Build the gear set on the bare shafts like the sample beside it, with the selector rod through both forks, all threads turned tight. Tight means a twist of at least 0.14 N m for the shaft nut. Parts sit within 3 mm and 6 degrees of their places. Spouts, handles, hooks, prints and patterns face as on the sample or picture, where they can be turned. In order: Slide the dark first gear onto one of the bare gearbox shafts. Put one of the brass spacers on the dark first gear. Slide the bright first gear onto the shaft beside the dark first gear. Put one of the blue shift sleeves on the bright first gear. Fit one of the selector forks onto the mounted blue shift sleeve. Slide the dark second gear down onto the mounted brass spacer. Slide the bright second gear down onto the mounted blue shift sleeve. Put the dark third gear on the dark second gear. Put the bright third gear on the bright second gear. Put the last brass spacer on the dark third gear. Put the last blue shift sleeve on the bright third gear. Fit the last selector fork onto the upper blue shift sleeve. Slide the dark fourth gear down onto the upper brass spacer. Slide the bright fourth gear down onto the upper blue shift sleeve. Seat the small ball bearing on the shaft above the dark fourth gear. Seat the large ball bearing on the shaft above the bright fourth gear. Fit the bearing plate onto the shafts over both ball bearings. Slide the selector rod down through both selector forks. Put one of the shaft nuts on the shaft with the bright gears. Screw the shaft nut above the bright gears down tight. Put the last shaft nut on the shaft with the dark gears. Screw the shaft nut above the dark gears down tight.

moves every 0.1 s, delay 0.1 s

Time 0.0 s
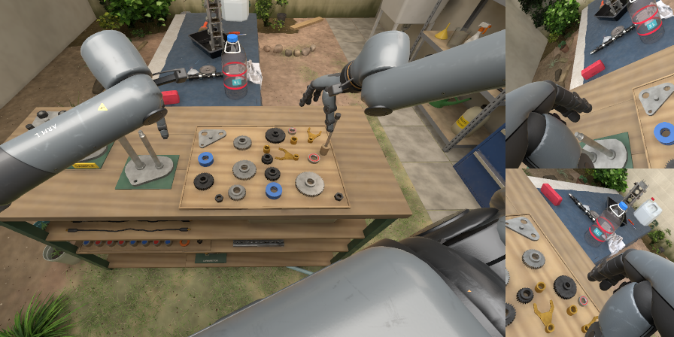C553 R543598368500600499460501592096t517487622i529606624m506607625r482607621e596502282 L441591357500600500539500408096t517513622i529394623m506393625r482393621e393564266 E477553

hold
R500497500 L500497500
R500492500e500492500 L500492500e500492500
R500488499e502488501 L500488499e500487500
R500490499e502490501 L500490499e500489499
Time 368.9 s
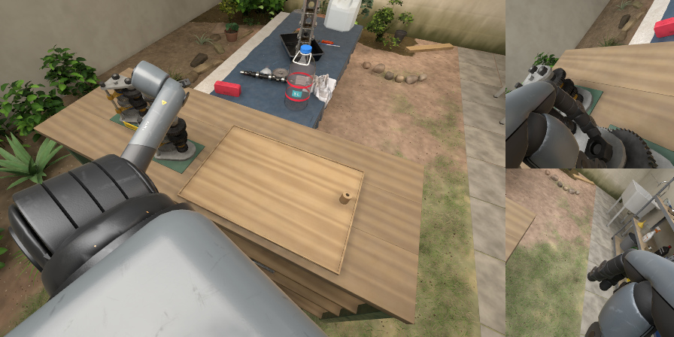C554 R642598246499600500568501573096t517487622i529606623m506607625r482607621e585501164 L425626402500600502551502414011t515474623i525439624m506455563r486457557e420606295 E543554

L500502501
hold
L501503501
hold
L502501501
hold
L501502501t506483496i499515495
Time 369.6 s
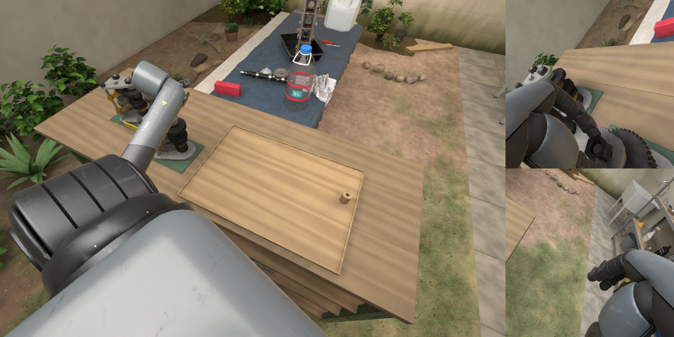C554 R642598246499600500568501573096t517487622i529606623m506607625r482607621e585501164 L425626402500600502551502414011t515474623i525438624m506455563r486457557e420606295 E543554

hold
hold
hold
L500503502500508500500
L499503502499518500500
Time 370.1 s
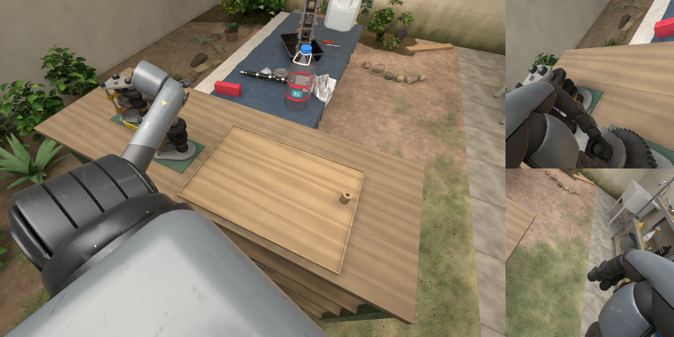C554 R642598246499600500568501573096t517487622i529606623m506607625r482607621e585501164 L425626402500600502551502414011t516474623i525438625m506455563r486457557e420606295 E543554

L500503503499534500500
L500503504499548499500
L501503504500554499500
L502503504500555499500
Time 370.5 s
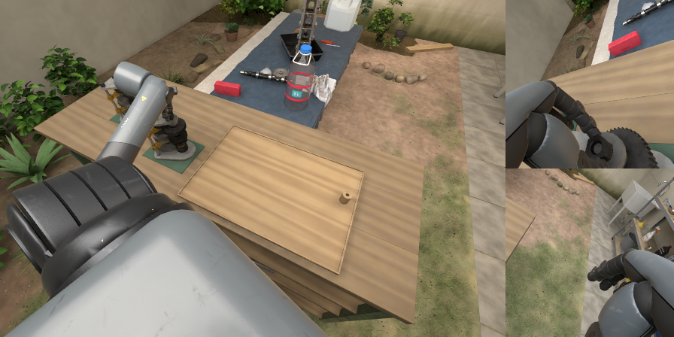C554 R642598246499600500568501573096t517487622i529606623m506607625r482607621e585501164 L425626403500600501504501400011t517474624i525438625m506455563r486457557e413601292 E543554

L502503504500556499500
L503503503500556499500e498476533
L504503502500556499500t502482496
L504503502500554498500
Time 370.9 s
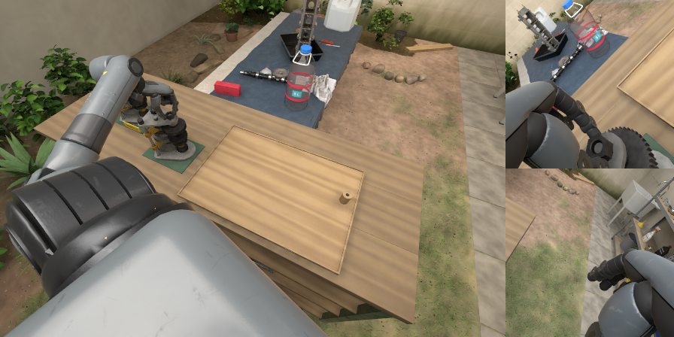C554 R642598246499600500568501573096t517487622i529606623m506607625r482607621e585501164 L426626404500600500422501438011t518475624i525438625m506455563r486457557e408587306 E543554

L503502501500544498500
L502502501500533499500t502487497i499511497
L501502501500521500500t501496499i500504499
L501502501500510500500t500501500i500499500
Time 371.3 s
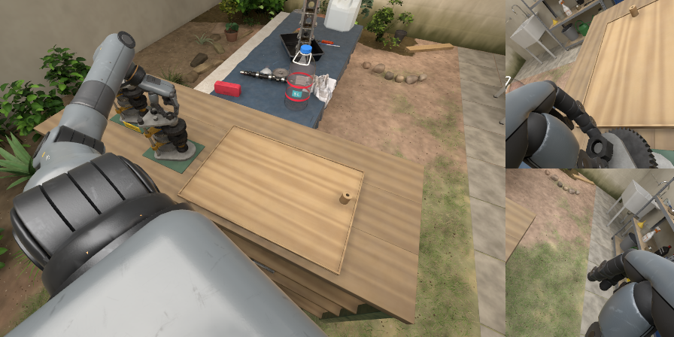C554 R642598246499600500568501573096t517487622i529606623m506607625r482607621e585501164 L427626404502600500401502489011t517475624i525438625m506455563r486457557e413580318 E543554

L500502501500497500500t500501500
L499502502500485500500t500501500i500498500
L498501501500468501500t500502500i500498500
L497500499500452501500t500505500i501493500m500500502r500501502
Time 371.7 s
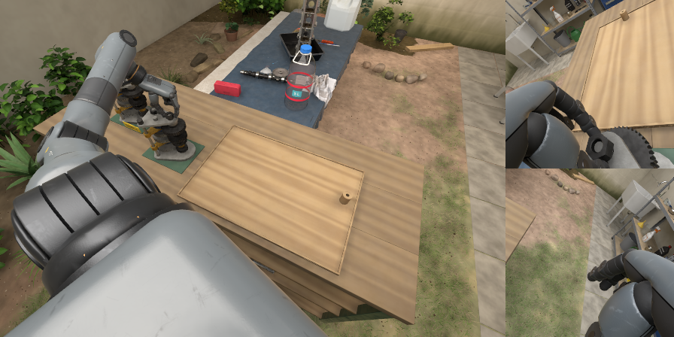C554 R642598245499600499568501573096t517487622i529606623m506607625r482607621e585501163 L427627404502600500401502487014t517477624i525436625m506455563r486457557e413581317 E543554

L496499497500446500500m500501506r500501505
L496499498501445500500m500502507r500501505
L498499499501445500500t499499500m500501507r500501506e498522463
L499500499501445500500t499497500m500500505r500501505
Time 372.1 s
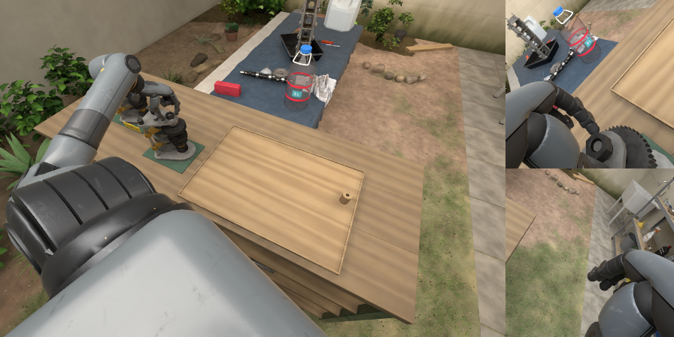C554 R642598246499600500568501573096t517487622i529606623m506607625r482607621e585501164 L425627404501600500439500421021t517481624i526430625m506456569r487459561e406589298 E543554

L499500499501445501500m500499504r500501504
L500500498500448501500t500495500i500503500r500500503
L501500498500456501500t500493500i499505500
L501500498501466501500t501498500i500505500r500500501
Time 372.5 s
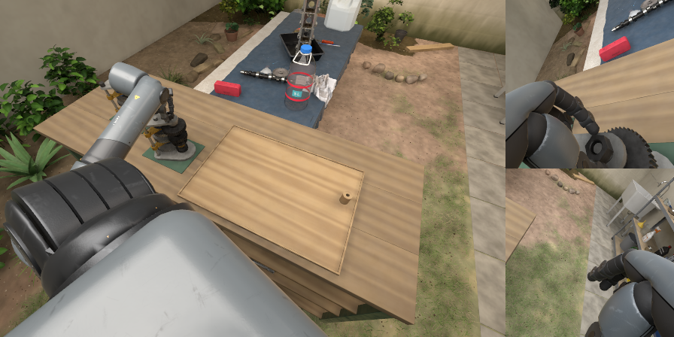C554 R642598246499600499568501573096t517487622i529606623m506607625r482607621e585501164 L424627403501600501515501401019t516478624i526430625m506456574r487460566e411599291 E543554

L501500499500479501500i499506500
L501500501500490501500t502496499i500502499
L500500502500503501500t501491498i500505498m500500499r500500499
L500500501499516500500t501485497i499509497m500500497r500500497
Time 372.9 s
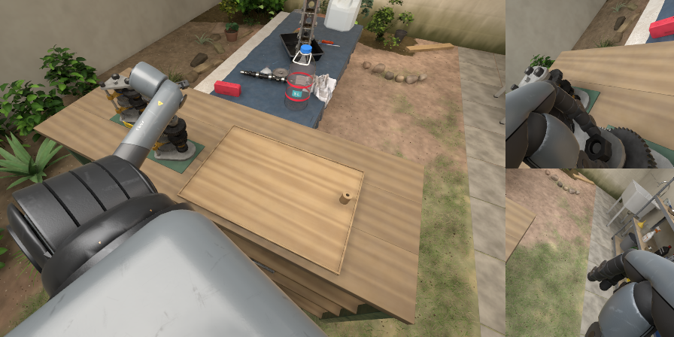C554 R642598246499600500568501573096t517487622i529606623m506607625r482607621e585501164 L424627402500600502549502413014t517477624i525437625m506456574r487460567e416603294 E543554

L499500502499533500500t502481495i499513496
L499500504500548500500m500500497r500500497
L500500504500554499500m500500497r500500497
L500500504501555499500m500500497r500500497
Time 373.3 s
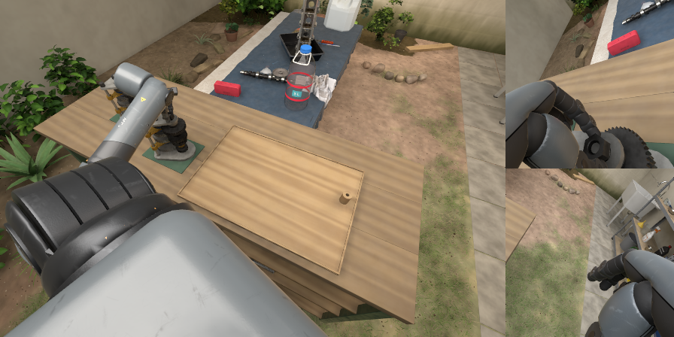C554 R642598246499600500568501573096t517487622i529606623m506607625r482607621e585501164 L425627403500600501504501400011t516475624i525438624m506456571r487460564e409598292 E543554

L501500504501555499500m500500497r500500497
L502500504500555499500m500500497r500500497e501478534
L503499504500556499500e511480544
L503499503501554499500i499513495m500500497r500499497
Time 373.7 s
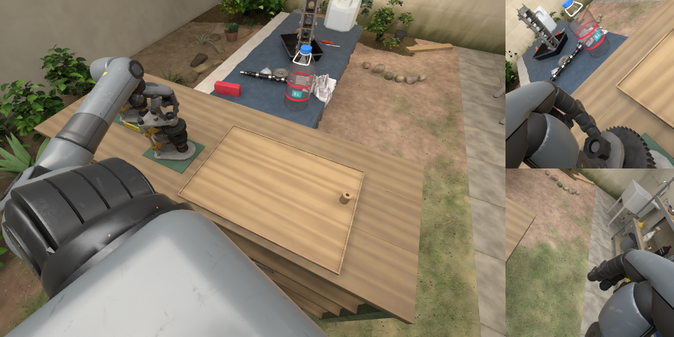C554 R642598246499600500568501573096t517487622i529606623m506607625r482607621e585501164 L426627404501600500429500429011t516474623i525438624m506456568r487459560e405587301 E543554

L503499502501546499500
L502499502500534499500t501488498i499510497
L502498502500521499500t501496499i500503499m500500501r500501501
L501498502500510500500t500501500i500499500r500501502
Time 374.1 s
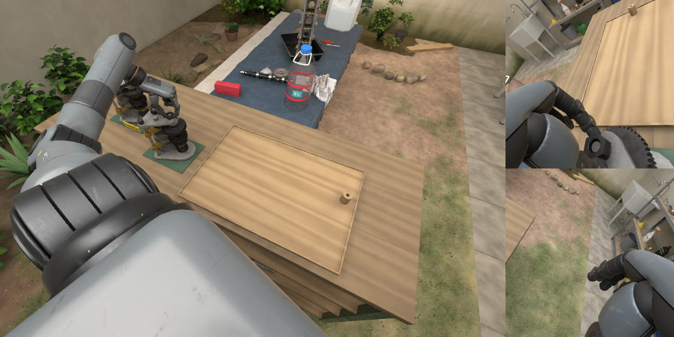C554 R642598246499600500568501573096t517487622i529606623m506607625r482607621e585501164 L427627404502600500401501489011t516474623i525437624m506456565r487459557e413579318 E543554

L500499501500498500500t499501500i500499500
L500500501500485500500t499501500i500498500m500500501
L498501500500467500500t499502500i500498500
L497500499500453501500t500503499i500497500
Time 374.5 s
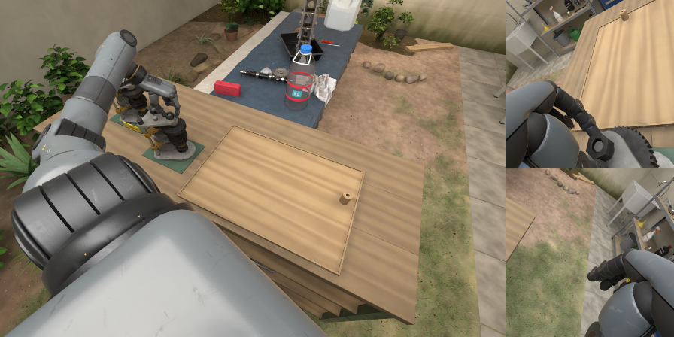C554 R642598245499600499568501573096t517487622i529606623m506607625r482607621e585501163 L427627404502600499401501486014t516477624i525436624m506456566r487459559e412579317 E543554

L496499498500447501500
L496499498501445500500i500497500m500500501r500500501
L497500498501445500500t501500500i500497500m500500504r500500504
L499500498501445500500t501499501m500500506r500500505e504521474
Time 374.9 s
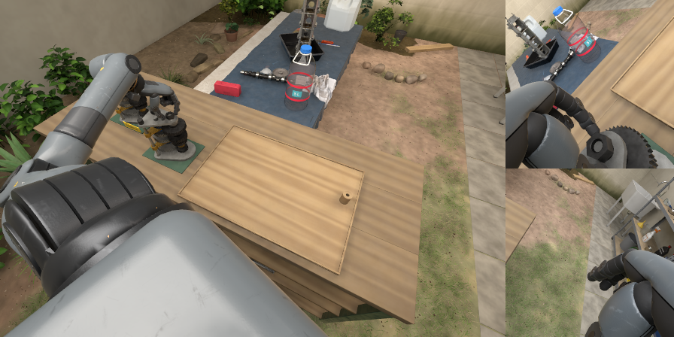C554 R642598246499600500568501573096t517487622i529606623m506607625r482607621e585501164 L426627404501600500439500421018t516479623i525433624m506456567r487459559e404587298 E543554

L500500498501446501500i500498501m500500506r500500505
L500500498501448501500t500498501i500501501m500500505r500500504
L500500499501456501500t500495500i500504500
L501501499500466501500t500499500i499506500
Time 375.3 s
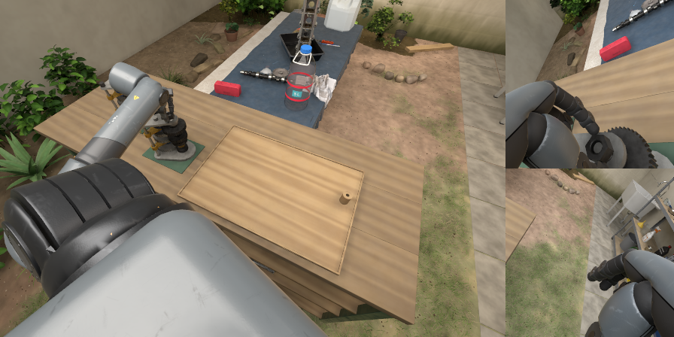C554 R642598246499600500568501573096t517487622i529606623m506607625r482607621e585501163 L425627403501600501516501401019t517478624i526430625m506456574r487460565e408596291 E543554

L501501499499479501500i500506500
L500501500499491501500i499505500
L500501501500503501500t501494499i500503499m500500499
L500500501500516500500t501488498i499507497m500500497r500500498
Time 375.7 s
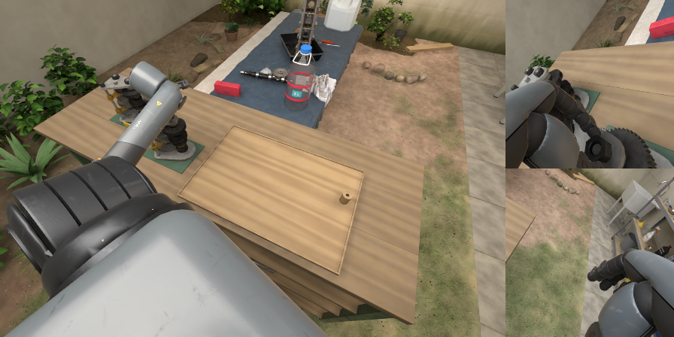C554 R642598246499600500568501573096t517487622i529606623m506607625r482607621e585501163 L425627402500600502548501413015t516478624i525437625m506456575r487460567e413601294 E543554

L499500501499533500500t502482496i499511495r500500497
L499500503500547500500i499512495m500500497
L500500504500553499500t502483496i499513495m500500497r500500497
L500500504500555499500i499513496m500500497r500500497
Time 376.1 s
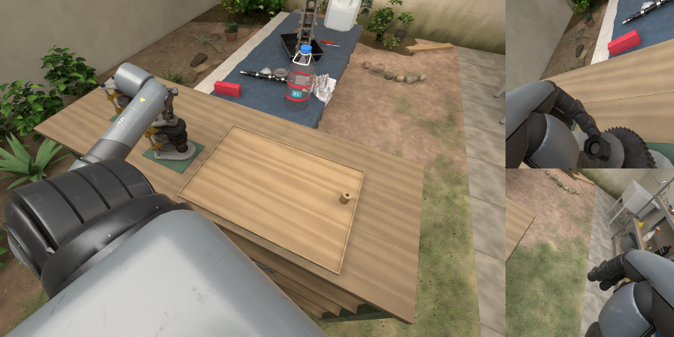C554 R642598246499600500568501573096t517487622i529606623m506607625r482607621e585501164 L425627403500600501505501400012t516475624i525438624m506456572r487460564e407595291 E543554

L500500504500555499500m500500497
L501499503501553499500m500500497r500500497
L502499503501554499500
L503500503500554499500m500500497r500499497
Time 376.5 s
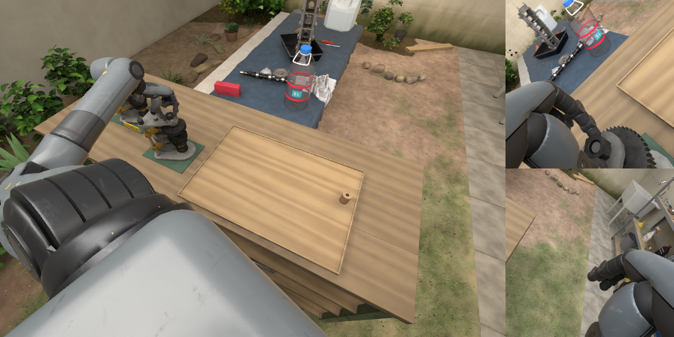C554 R642598246499600500568501573096t517487622i529606623m506607625r482607621e585501164 L426627404501600500430501428011t516475623i525438624m506456568r487460561e403584300 E543554

L503499502500546499500
L502498502500535499500t501487497i499511496m500500498
L501499502500523499500t500495499i499504499m500500501r500500501
L501499501500513499500t500501500i500499500r500501501
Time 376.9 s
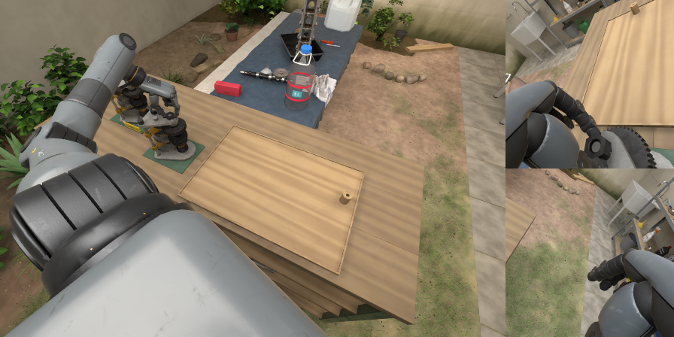C554 R642598246499600500568501573096t517487622i529606623m506607625r482607621e585501164 L427627404501600499401501488011t517474624i525438624m506456565r487459558e411578317 E543554

Li500499500r500501501
L500499501500502500500t500502500i500498500m500500501
Lt500502500i500498500
Lt500504500i501496500
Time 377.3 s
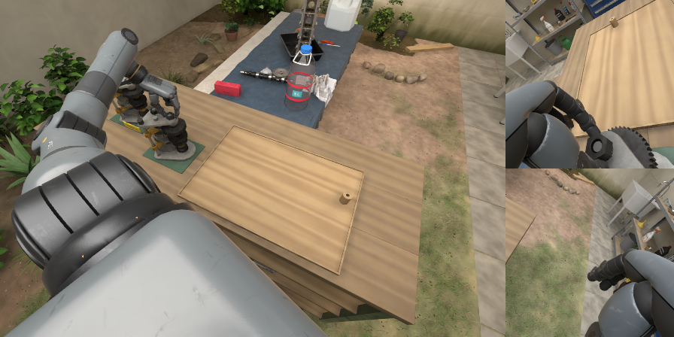C554 R642598246499600500568501573096t517487622i529606623m506607625r482607621e585501163 L427627404502600499400502500014t517477624i525436625m506456567r487460559e414576321 E543554

Li500497500
Lt500501500i500496500m500500503r500500503
L500500500500499500500t500499500m500500505r500500505
L499500500500493500500m500500506r500500506
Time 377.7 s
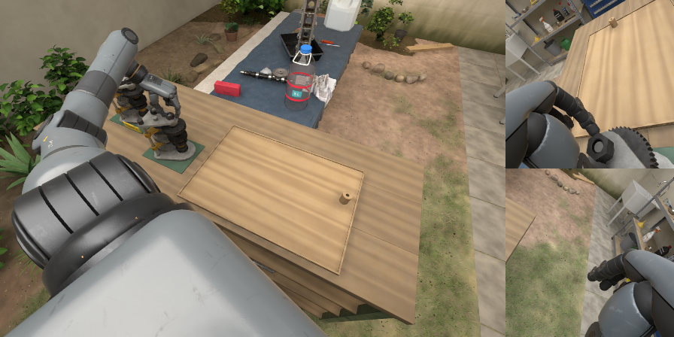C554 R642598246499600500568501573096t517487622i529606623m506607625r482607621e585501163 L427627404502600499400502500019t517480624i525432625m506456568r487460560e414576321 E543554

L499500499500484501500i500499500
L498500499500468501500t500499500m500500503r500500503
L496499499500453501500
L495499498501447500500
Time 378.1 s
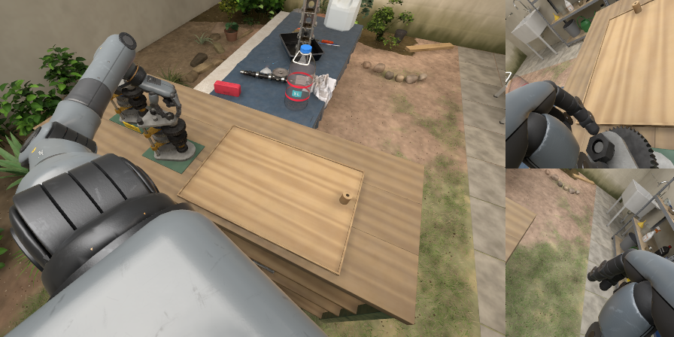C554 R642598245499600499568501573096t517487622i529606623m506607625r482607621e585501163 L426627404501600499407500464019t517478624i526430625m506456574r487460566e405581307 E543554

L496499498501447500500
L498500498501448500500e492514465
L500500499501449501500
L500500499501447501500
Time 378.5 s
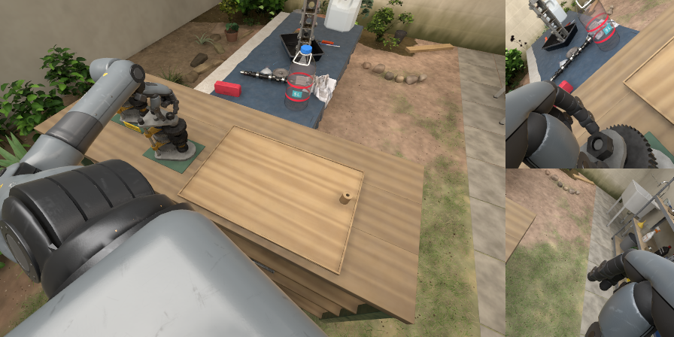C554 R642598246499600500568501573096t517487622i529606623m506607625r482607621e585501164 L425627403501600500453500412019t517478624i526430625m506456575r487460567e401585295 E543554

L500501498501447501500t500499500
L500500498501453501500t500495500i500504500
L500500498501463501500t500495500
L500500499500476501500t500499500i499504500
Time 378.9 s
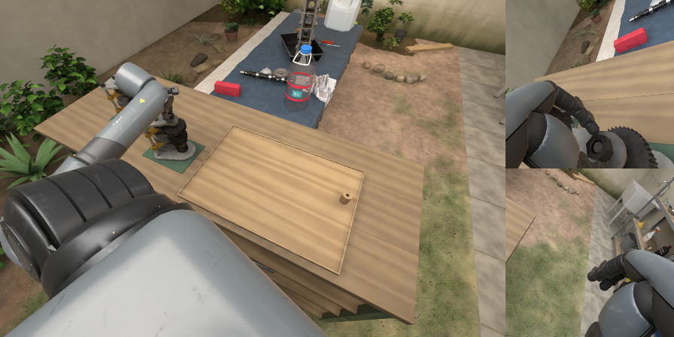C554 R642598246499600500568501573096t517487622i529606623m506607625r482607621e585501163 L424627402500600502534502406017t516477624i525432625m506456575r487460567e408596292 E543554

L501501500500487500500t501501500i500504500
L500501501499499500500i500504500
L500501501499511501500t501498499i500502500
L500500502500528501500t501492499i500503499
